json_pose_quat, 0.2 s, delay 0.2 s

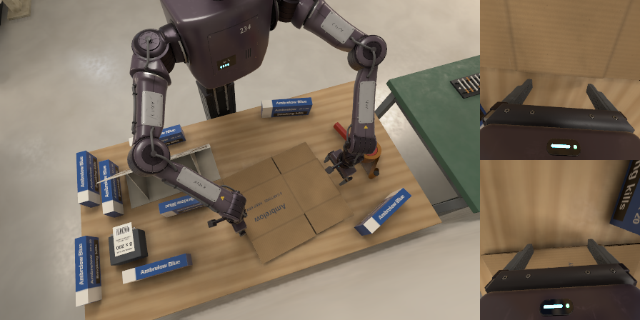R 521 -226 47, 0 0 -100, -100 4 0, 110. L 545 262 42, 0 0 -100, -100 5 0, 110. Base. Camera 674 -261 1069, -35 16 -92, 48 88 -3
{"right": {"position": [0.521, -0.226, 0.047], "rotation": [0.003, 0.693, -0.721, 0.000], "gripper": 0.110}, "left": {"position": [0.545, 0.262, 0.042], "rotation": [0.002, 0.690, -0.724, -0.001], "gripper": 0.110}, "base": [0.000, 0.000, 0.000]}

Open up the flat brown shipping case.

{"right": {"position": [0.521, -0.221, 0.014], "rotation": [0.002, 0.693, -0.721, 0.001]}, "left": {"position": [0.545, 0.259, 0.012], "rotation": [0.001, 0.690, -0.724, 0.001]}}
